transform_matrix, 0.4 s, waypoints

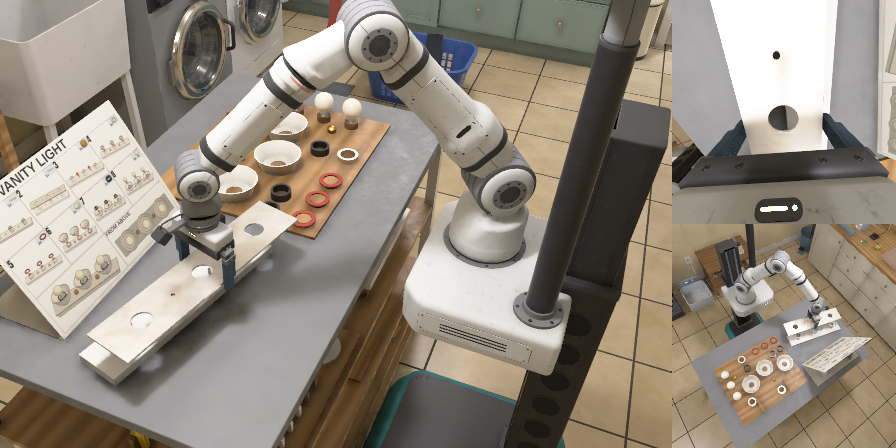R 521 313 112, 5 -2 -100, 98 -21 5, 104. Base. Camera -62 1081 1015, 29 -71 -64, -92 -40 2
matrix: 0.211 0.976 0.050 0.521 0.977 -0.211 -0.017 0.313 -0.006 0.053 -0.999 0.112; gripper: 0.104
base: 0.000 0.000 0.000

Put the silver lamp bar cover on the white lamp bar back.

matrix: 0.213 0.975 0.055 0.576 0.977 -0.213 -0.013 0.308 -0.001 0.056 -0.998 0.096; gripper: 0.090
